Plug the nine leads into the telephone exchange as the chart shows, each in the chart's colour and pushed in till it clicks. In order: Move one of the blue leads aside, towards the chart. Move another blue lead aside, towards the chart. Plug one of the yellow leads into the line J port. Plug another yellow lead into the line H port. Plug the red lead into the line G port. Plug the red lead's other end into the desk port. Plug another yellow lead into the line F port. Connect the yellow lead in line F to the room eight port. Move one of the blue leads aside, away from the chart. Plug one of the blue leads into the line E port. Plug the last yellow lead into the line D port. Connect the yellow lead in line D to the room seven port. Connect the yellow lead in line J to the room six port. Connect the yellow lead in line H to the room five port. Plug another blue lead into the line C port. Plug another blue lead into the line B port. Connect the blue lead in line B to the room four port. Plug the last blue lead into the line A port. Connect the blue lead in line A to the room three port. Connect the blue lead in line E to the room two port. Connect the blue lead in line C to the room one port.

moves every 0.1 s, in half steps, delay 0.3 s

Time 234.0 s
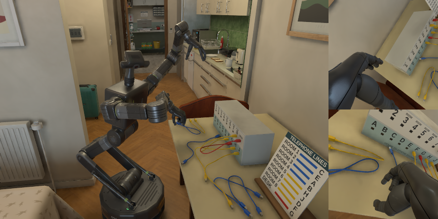C524 R517673573501600508599500487025t515519624i516574626m506544574r490540566l479539560e483615494 L546575621500600500409500541096t515512623i521394624m504394625r487393622l472396602e513584683

E510500
E534500
E566500
E590500
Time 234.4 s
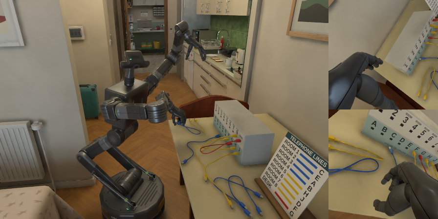C524 R517673574501600508599500487025t515519624i516574626m506544574r490540566l479539560e483615494 L546575621500600500409500541096t515512623i521394624m504394625r487393622l472396602e513584683

E596500
E580500
hold
hold
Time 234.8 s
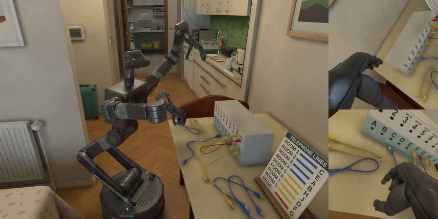C524 R517673573501600508599500487025t515519624i516574626m506544574r490540566l479539560e483615494 L546575621500600500409500541096t515512623i521394624m504394625r487393622l472396602e513584683

hold
hold
hold
hold
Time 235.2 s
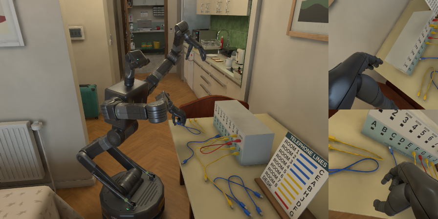C524 R517673573501600508599500487025t515519624i516574626m506544574r490540566l479539560e483615494 L546575621500600500409500541096t515512623i521394624m504394625r487393622l472396602e513584683

hold
R499494470496504500500t500504500i499495499
R501490442491510501500t500505500i499494499
R501486411486520504500t500505500i499494500
R502484392480526505500t500504500i500496500e463474461
R502484385475532508500t501504499i501496499r500500499e467468471
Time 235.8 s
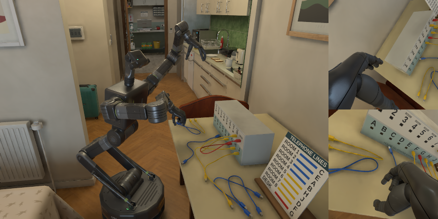C524 R517673569501600506599500485022t515521624i515572625m506544574r490540566l479539560e480614491 L546575621500600500409500541096t515512623i521394624m504394625r487393622l472396602e513584683

R504484384471536510500t501513497i502488497m500500498r500500497l500500498e473468481 L497498499
R507484385470538513500t500501500i500498500m500499500r500500499l500499500e477474485
R507486382470538516500t500506499i500494499m500500499r500500499l500500499e482482490
R506496380472536516500t499494502i499506502m500500501r500500502l500500501e483490487
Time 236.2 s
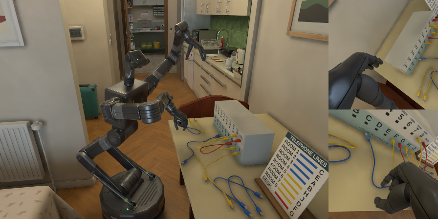C524 R518670549497600493595500468015t515526624i515567625m506544574r490540566l479539560e474610485 L546575621500600500409500541096t515512623i521394624m504394625r487393622l472396602e513584683

R506506380476532514500r500500501e479474492
R505516386482526513500e477480488
R504520396486520508500e477498481
R500526421491510505500
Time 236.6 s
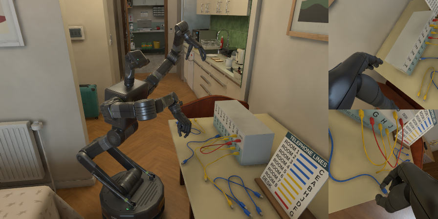C524 R519668523482595475582501443006t515531623i516561624m507544573r490540565l478539559e469606481 L546575621500600500409500541096t515512623i521394624m504394625r487393622l472396602e513585682

R500516449497504502500
R501508474
hold
hold
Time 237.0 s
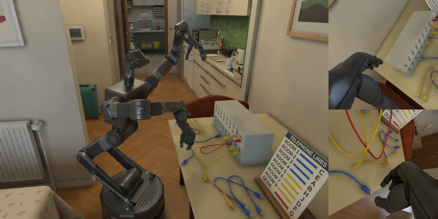C524 R520673502471591469573500431014t515527625i515566626m507544574r490540566l478539559e464604477 L546575621500600500409500541096t515512623i521394624m504394625r487393622l472396602e513584683

hold
hold
R497498499
R497504499496500505500t501502500i500499500
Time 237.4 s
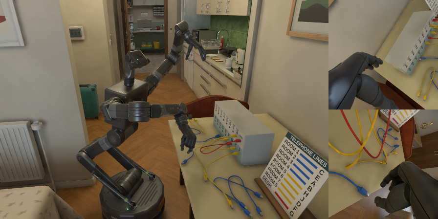C524 R520674498471591469572500431014t515526625i515566626m507544574r490540566l478539559e463605476 L546575621500600500409500541096t515512623i521394624m504394625r487393622l472396602e513584683

R498516501488500512500
R501530502481500518500
R501538502475500521500
R500542500475500524500
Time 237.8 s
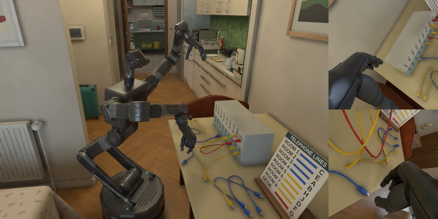C524 R520675498468589467572500431013t515527625i515566626m507544574r490540566l478539559e464605476 L546575621500600500409500541096t515512623i521394624m504394625r487393622l472396602e513584683

R498542501476500523500
R498540501481500518500
R498538501485500514500e531524533
R499530498491500508500
